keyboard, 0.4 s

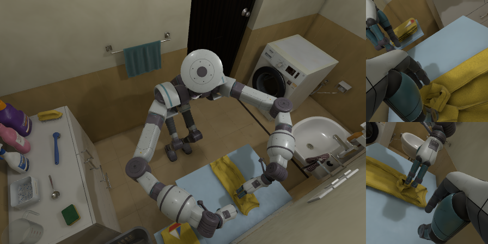R 308 1128 178, 17 98 7, 93 -18 32, 16, tips 21 32 153, 23 83 155, 9 54 93. L 460 1177 321, 0 100 1, 86 -1 51, 58, tips 21 -19 153, 30 -97 155, 6 -97 154. Base. Camera 2055, 5 82 57, 100 -6 0

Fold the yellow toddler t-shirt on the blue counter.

R> x1 L> a1 f27 x1
